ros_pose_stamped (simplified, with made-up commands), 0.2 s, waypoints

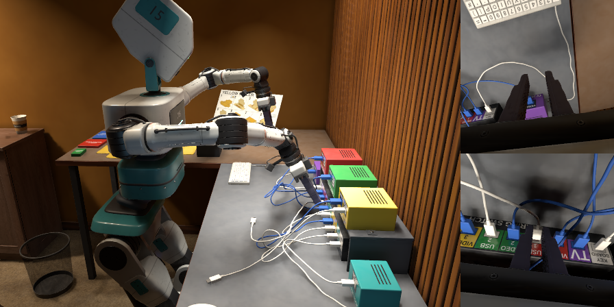R 630 -17 52, 51 1 -86, -1 100 0, 16. L 467 340 189, 21 -2 -98, 9 100 0, 30. Base. Camera 454 -1187 634, -10 94 -33, 99 10 -2
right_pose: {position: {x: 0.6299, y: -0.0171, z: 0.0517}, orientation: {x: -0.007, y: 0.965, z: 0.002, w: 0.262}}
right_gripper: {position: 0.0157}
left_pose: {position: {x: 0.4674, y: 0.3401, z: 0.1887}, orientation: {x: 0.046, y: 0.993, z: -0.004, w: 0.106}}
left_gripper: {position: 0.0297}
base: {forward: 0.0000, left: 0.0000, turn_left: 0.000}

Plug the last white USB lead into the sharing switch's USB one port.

right_pose: {position: {x: 0.6445, y: -0.0169, z: 0.0545}, orientation: {x: -0.007, y: 0.961, z: 0.003, w: 0.276}}
right_gripper: {position: 0.0000}
left_pose: {position: {x: 0.4684, y: 0.3403, z: 0.1879}, orientation: {x: 0.046, y: 0.993, z: -0.004, w: 0.105}}
base: {forward: -0.0001, left: 0.0000, turn_left: 0.000}
